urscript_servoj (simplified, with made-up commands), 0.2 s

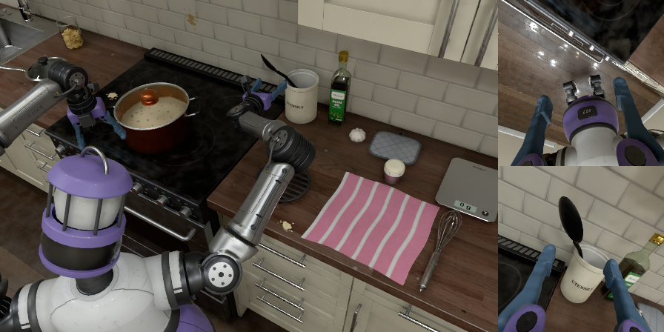R joints -46 135 27 86 -156 59 -73, 686 -548 196, 76 -65 -5, -63 -76 15, 80. L joints 147 -2 -124 60 -25 93 -130, 460 -15 287, 3 -7 -100, 2 -100 7, 99. Torso joints 146. Camera -495 -273 1056, 69 -10 -72, -22 -97 -7
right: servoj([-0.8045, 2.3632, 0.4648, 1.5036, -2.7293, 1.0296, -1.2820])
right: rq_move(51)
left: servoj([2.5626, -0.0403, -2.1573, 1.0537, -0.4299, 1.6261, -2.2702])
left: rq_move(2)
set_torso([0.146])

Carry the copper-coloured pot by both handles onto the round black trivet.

right: servoj([-0.7693, 2.3040, 0.5135, 1.5512, -2.6512, 0.9038, -1.2593])
right: rq_move(74)
left: servoj([2.5319, 0.0821, -2.1856, 1.1762, -0.4391, 1.3861, -2.2581])
left: rq_move(43)
set_torso([0.144])
